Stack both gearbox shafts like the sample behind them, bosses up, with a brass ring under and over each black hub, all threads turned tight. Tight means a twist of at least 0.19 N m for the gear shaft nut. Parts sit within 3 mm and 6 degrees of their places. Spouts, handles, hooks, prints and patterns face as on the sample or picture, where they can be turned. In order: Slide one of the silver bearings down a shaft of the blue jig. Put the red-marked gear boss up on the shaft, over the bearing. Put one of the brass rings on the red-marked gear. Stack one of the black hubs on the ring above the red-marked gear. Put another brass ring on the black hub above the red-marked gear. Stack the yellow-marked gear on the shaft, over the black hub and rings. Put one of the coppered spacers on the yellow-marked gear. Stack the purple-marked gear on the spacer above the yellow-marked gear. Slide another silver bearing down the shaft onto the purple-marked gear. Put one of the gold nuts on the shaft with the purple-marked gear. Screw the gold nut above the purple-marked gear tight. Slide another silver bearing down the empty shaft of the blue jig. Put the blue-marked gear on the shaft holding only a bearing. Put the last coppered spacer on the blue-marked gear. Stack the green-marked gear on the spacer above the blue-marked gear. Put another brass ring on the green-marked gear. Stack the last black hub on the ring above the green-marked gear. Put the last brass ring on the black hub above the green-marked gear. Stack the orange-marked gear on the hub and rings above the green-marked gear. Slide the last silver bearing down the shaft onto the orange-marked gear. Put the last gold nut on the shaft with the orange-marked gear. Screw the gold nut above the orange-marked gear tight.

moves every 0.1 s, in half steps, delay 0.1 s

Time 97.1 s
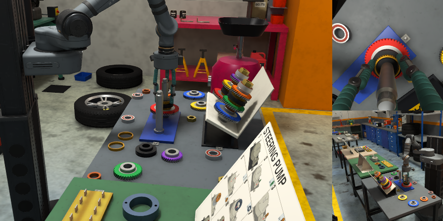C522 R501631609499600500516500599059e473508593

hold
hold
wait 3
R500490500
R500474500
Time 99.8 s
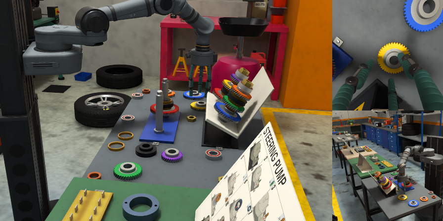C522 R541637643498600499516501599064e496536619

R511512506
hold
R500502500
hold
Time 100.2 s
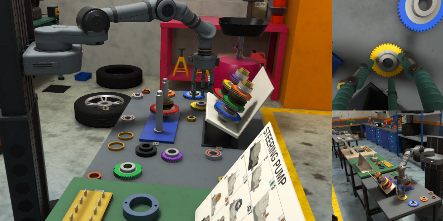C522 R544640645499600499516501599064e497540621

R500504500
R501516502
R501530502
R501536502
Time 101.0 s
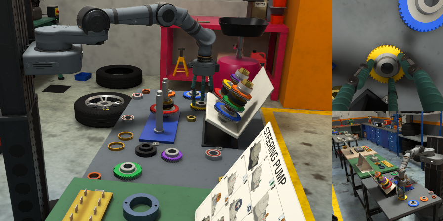C522 R544648645500600500516500599060e498546621

hold
hold
hold
R499490498
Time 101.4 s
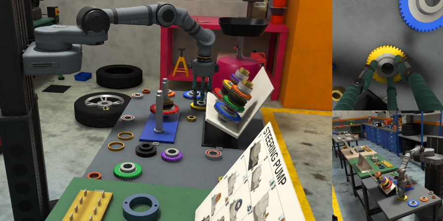C522 R544648645500600500516500599048e498546621

R493478495
R484452487500500500490
R472428477
R460408466
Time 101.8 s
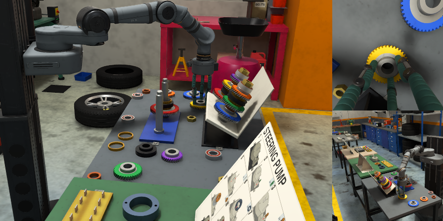C522 R542644643500600500516500599048e497541620

R452404460
R448404458e454410453
R444406456
R445406455498500501500
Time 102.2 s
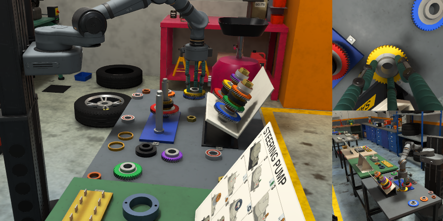C522 R532624634501600500516500599047e486516608

R445408455
R445410455
R442416455
R437430449
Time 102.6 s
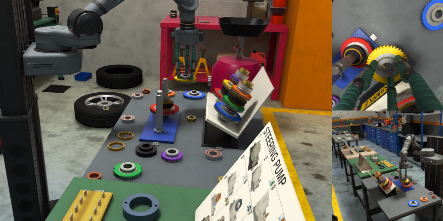C522 R521607626501600500516500599047e476504601

R430446444
R430466444
R437482449
R455492463
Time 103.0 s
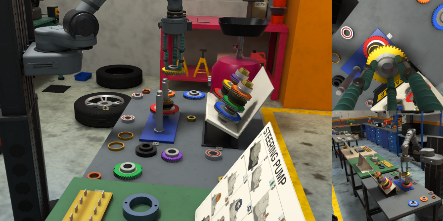C522 R508597614501600500516500599047e463492590

R472494477
R487494490
hold
hold
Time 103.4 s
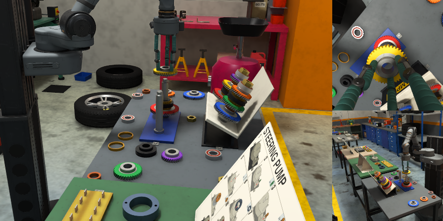C522 R500596609500600500516500599047e457489586

hold
R500512500
R500528500
R499538498
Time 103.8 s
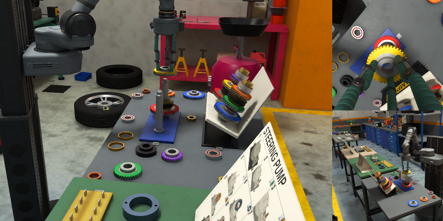C522 R501597609500600500516500599047e458490586

R500540500
R499550498
R500560500e523536509
R500572500e533546514
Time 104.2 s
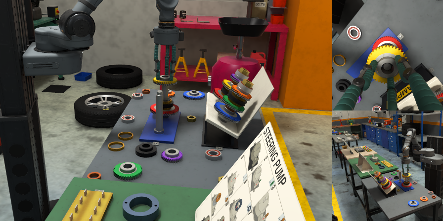C522 R501608609500600500516500599048e463494588

R500572500
R500554500
R500536500500500500513
R500514500
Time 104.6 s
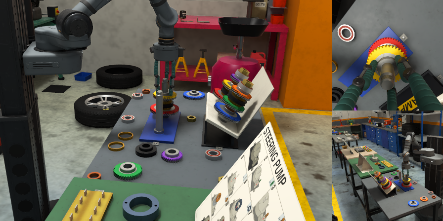C522 R501623609499600500516500599047e469503591

R500502500
R500504500500500500500
hold
hold
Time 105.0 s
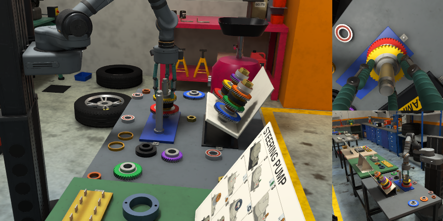C522 R501625609500600500516500599061e470504592

hold
hold
R499492498
R497476500
R497452503
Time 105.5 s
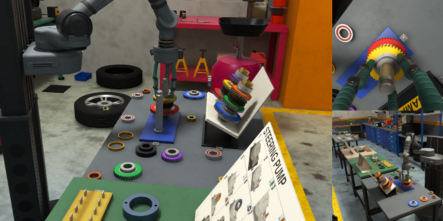C522 R501624609500600500516500599061e470504591

R497430508
R496414517
R492410525
R490426540
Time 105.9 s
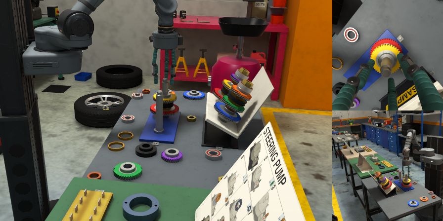C522 R500608611500600500516500599061e464495589

R485450556
R479484574
R477514586
R475538590
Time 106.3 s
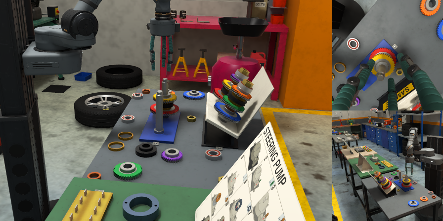C522 R496600624500600500516500599061e459491594

R475548590500500500495
R475552587e508536567
R475552587e506544566
R477552586e506542569
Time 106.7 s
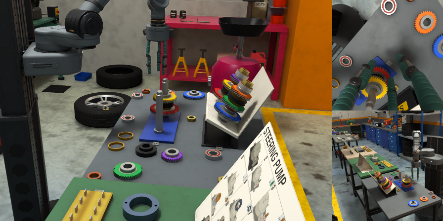C522 R491611643500600499516501599056e461497609

R477552586
R475554587
R476552589
R477552586
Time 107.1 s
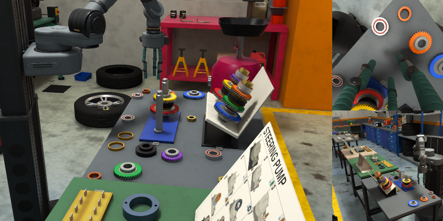C522 R486622662500600499516501599056e462506625

R477552586
R476554589
R477552586
R477546578
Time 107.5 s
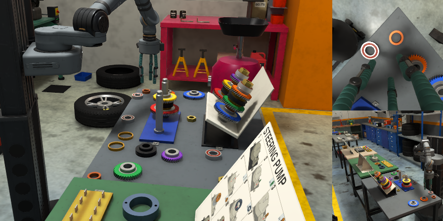C522 R480634681500600499516501599056e462517641

R482540565
R489528546
R495516528
R498506513
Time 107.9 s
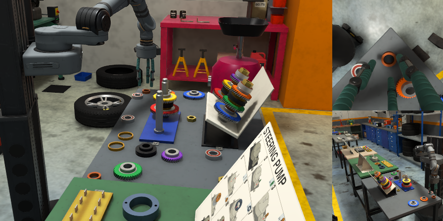C522 R477641693500600499516501599056e460526653

hold
hold
hold
R500514500
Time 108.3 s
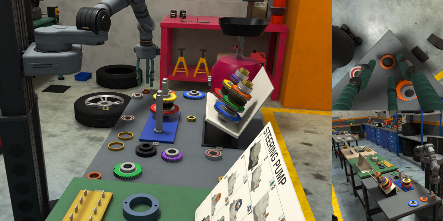C522 R477642694500600500516500599056e460527654

R502528499
R503534500
R501532502
R500528500
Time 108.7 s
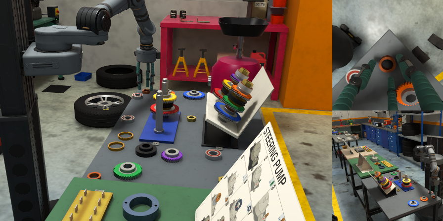C522 R477647694500600500516500599056e461531655

R500520500500500500480
R500512500
hold
R500502500
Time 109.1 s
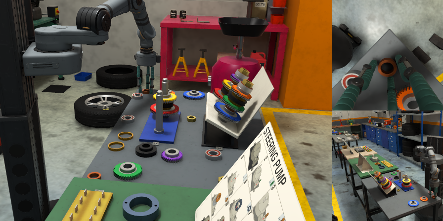C522 R477651694500600499516501599047e461534657

R499498498
R500492494
R502480490
R508464472500500500492
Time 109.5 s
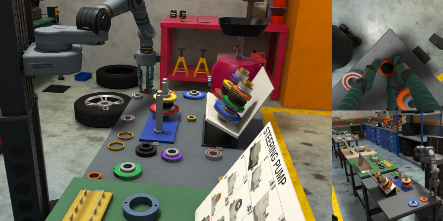C522 R477650693500600499516501599041e461534656

R512452453
R519444433e506450434
R523440419e508446427
R525440410
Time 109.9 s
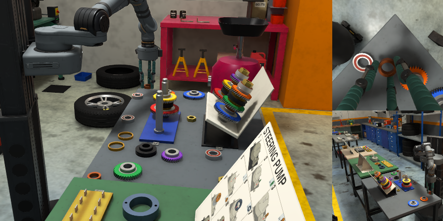C522 R480640682501600500516500599041e462525647

R525442410
R524444411
R524444411
R525442410
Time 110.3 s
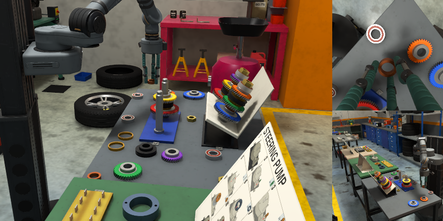C522 R485627663500600500516500599041e463512630

R525442410
R525442407
R525442410
R525442410
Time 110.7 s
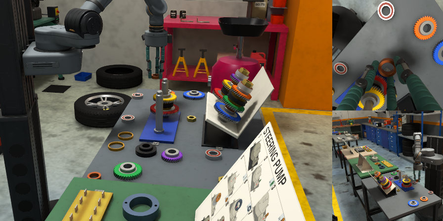C522 R491613641500600500516500599041e462498609

R525444410
R527448408
R528454407
R525470413
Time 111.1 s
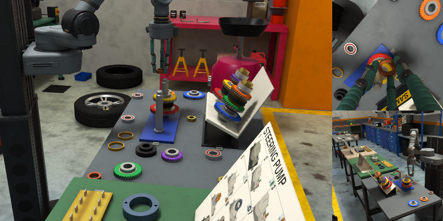C522 R497602622500600500516500599041e460491594

R521482424
R515492447
R508496467
R504500483
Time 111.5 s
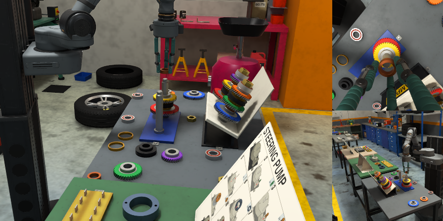C522 R500599610500600500516500599041e459490587

hold
hold
hold
R500518503
R500536503
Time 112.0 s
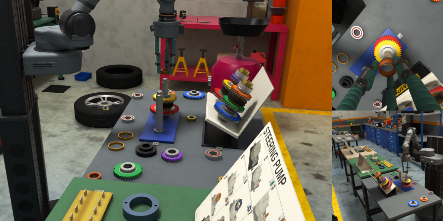C522 R501599608500600499516501599041e459490586

R500546500
R500550500e515524505
R500562500e523538509
R500572500
